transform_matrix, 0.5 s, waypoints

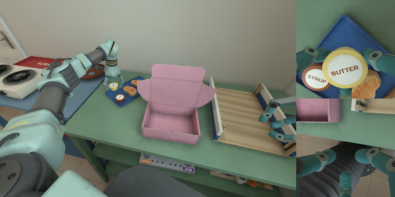R 446 -164 251, 3 44 -90, -25 -87 -44, 31, tips 0 -24 147, 20 12 147, -20 12 147. L 563 528 71, -5 12 -99, 62 79 6, 49, tips 0 32 146, 28 -16 146, -29 -16 146. Base. Head 28 42. Camera 101 40 542, 65 35 -67, 47 -88 0
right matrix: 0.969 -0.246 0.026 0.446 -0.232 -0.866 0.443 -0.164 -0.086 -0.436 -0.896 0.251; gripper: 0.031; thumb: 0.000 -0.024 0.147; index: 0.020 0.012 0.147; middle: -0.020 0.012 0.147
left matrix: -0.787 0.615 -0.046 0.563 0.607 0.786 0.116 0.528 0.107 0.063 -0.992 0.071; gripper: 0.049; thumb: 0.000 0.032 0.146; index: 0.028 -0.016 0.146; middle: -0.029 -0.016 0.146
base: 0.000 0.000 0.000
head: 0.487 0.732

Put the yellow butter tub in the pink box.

right matrix: 0.969 -0.246 0.026 0.446 -0.231 -0.866 0.443 -0.164 -0.086 -0.435 -0.896 0.251; gripper: 0.032; index: 0.021 0.012 0.146; middle: -0.021 0.012 0.146
left matrix: -0.742 0.671 -0.017 0.540 0.665 0.738 0.111 0.495 0.087 0.071 -0.994 0.079; gripper: 0.034; thumb: 0.000 0.026 0.144; index: 0.020 -0.012 0.143; middle: -0.019 -0.012 0.143
